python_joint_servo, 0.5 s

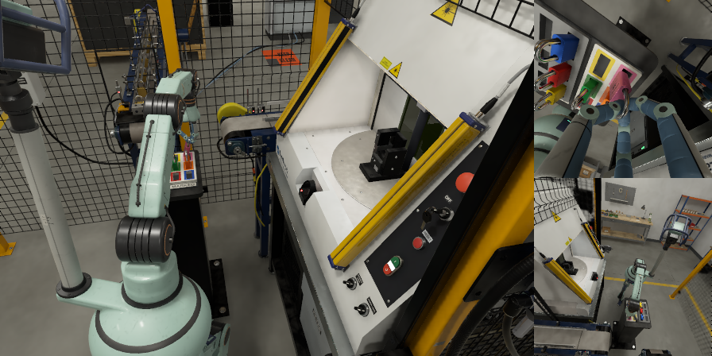R joints -12 44 52 1 86 76, 573 129 102, -20 0 -98, 42 -90 -9, 2, tips 0 -3 145, 9 7 145, -9 7 145. Torso joints 235. Base. Camera -564 -414 929, 75 14 -64, 20 -98 2
arm.servo_j([-0.201, 0.775, 0.899, 0.011, 1.495, 1.326])
arm.gripper.move(0.002)
arm.move_thumb(0.000, -0.003, 0.145)
arm.move_index(0.009, 0.007, 0.145)
arm.move_middle(-0.009, 0.007, 0.145)
torso.move(0.235)
base.move(0.000, 0.000, 0.000)

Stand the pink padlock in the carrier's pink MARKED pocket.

arm.servo_j([-0.196, 0.776, 0.926, 0.011, 1.466, 1.320])
arm.gripper.move(0.000)
arm.move_thumb(0.000, 0.002, 0.142)
arm.move_index(0.009, 0.005, 0.144)
arm.move_middle(-0.009, 0.005, 0.144)
